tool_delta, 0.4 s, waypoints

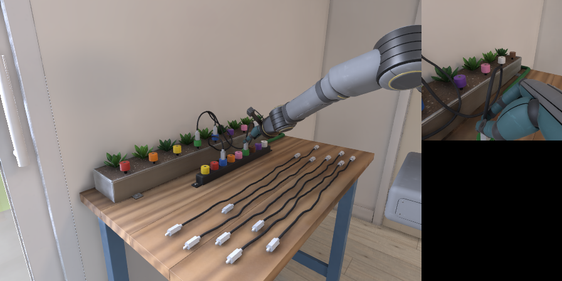R 127 271 858, -62 70 37, 47 -5 88, 0, tips 16 31 104, 14 44 105, 5 38 53. Base. Camera 354, 0 30 95, 100 1 0

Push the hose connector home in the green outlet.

R501503499500498500510t497491500i499514500m500498508 B500500500
